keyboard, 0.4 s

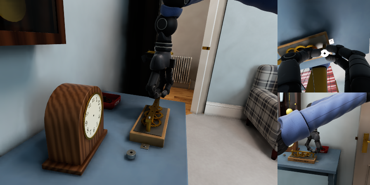R 90 216 611, 0 100 0, 57 0 82, 11, tips 0 -18 158, 15 15 159, -15 15 159. Base. Camera 299, 2 32 95, 100 -7 0

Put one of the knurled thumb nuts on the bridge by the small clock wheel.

> f1 w2 e42 x11
